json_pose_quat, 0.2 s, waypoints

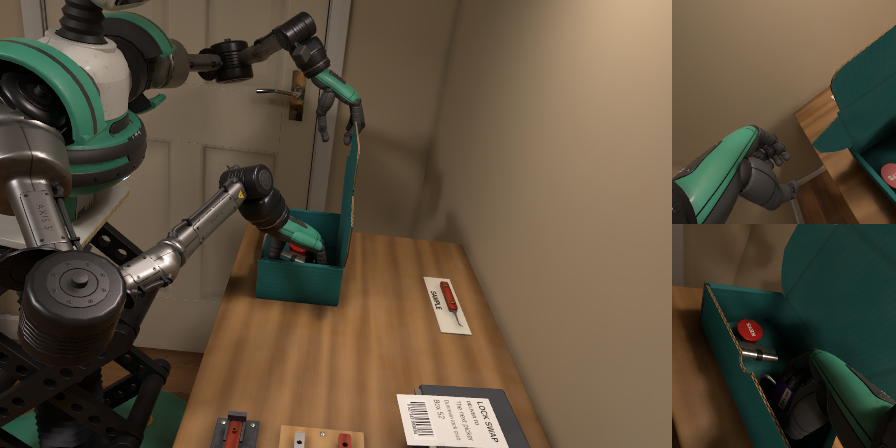R 425 -76 18, 0 0 -100, 87 50 0, 37, tips 14 17 125, 21 71 126, 4 68 126, -13 65 122, -28 65 109. L 482 189 203, 0 0 -100, -100 0 0, 30, tips 15 -25 125, 21 -69 125, 4 -69 125, -12 -70 122, -27 -72 110. Base. Camera 436 -917 532, 6 90 -43, 99 0 12
{"right": {"position": [0.425, -0.076, 0.018], "rotation": [0.001, 0.500, 0.866, 0.002], "gripper": 0.037, "thumb": [0.014, 0.017, 0.125], "index": [0.021, 0.071, 0.126], "middle": [0.004, 0.068, 0.126], "ring": [-0.013, 0.065, 0.122], "little": [-0.028, 0.065, 0.109]}, "left": {"position": [0.482, 0.189, 0.203], "rotation": [0.000, 0.707, -0.707, 0.000], "gripper": 0.030, "thumb": [0.015, -0.025, 0.125], "index": [0.021, -0.069, 0.125], "middle": [0.004, -0.069, 0.125], "ring": [-0.012, -0.070, 0.122], "little": [-0.027, -0.072, 0.110]}, "base": [0.000, 0.000, 0.000]}

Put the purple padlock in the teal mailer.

{"right": {"position": [0.424, -0.076, 0.041], "gripper": 0.042, "thumb": [0.014, 0.015, 0.124], "index": [0.021, 0.074, 0.126], "middle": [0.004, 0.070, 0.126], "ring": [-0.013, 0.067, 0.122], "little": [-0.028, 0.069, 0.109]}, "left": {"gripper": 0.029, "ring": [-0.012, -0.069, 0.122]}}
